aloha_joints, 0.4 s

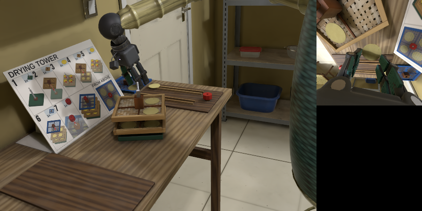R joints 103 24 69 90 -85 -94 -20, 792 -96 140, -5 -35 -93, 99 -14 0, 49. Torso joints 648. Camera 1 714 560, 59 -69 -43, -78 -63 -7
[1.804, 0.424, 1.197, 1.564, -1.479, -1.644, -0.348, 0.44, 0.648]

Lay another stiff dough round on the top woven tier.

[1.801, 0.288, 1.240, 1.520, -1.434, -1.664, -0.263, 0.44, 0.648]
